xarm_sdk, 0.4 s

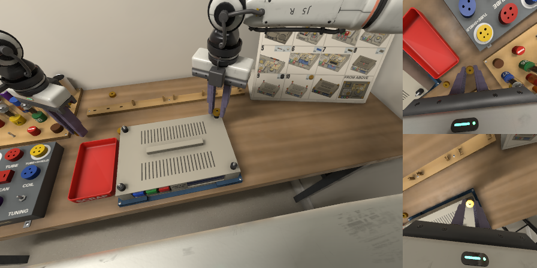R 475 -118 88, 0 0 -100, -53 -85 0, 23. L 508 302 42, 0 0 -100, 46 89 0, 23. Base. Head -10 55. Camera 141 -12 464, 56 -10 -82, -17 -99 0
right.set_servo_cartesian([475.3, -117.6, 88.0, -179.8, -0.1, -31.9])
right.set_gripper_position(156)
left.set_servo_cartesian([508.3, 302.3, 42.4, 180.0, 0.1, 152.4])
left.set_gripper_position(155)
base.move(0.0, 0.0, 0.0)
head.move(-9.9, 55.1)

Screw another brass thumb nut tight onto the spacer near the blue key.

right.set_servo_cartesian([475.3, -118.4, 86.9, -180.0, 0.1, -77.8])
right.set_gripper_position(0)
left.set_servo_cartesian([445.8, 255.8, 86.0, 179.9, 0.0, 165.2])
left.set_gripper_position(2)
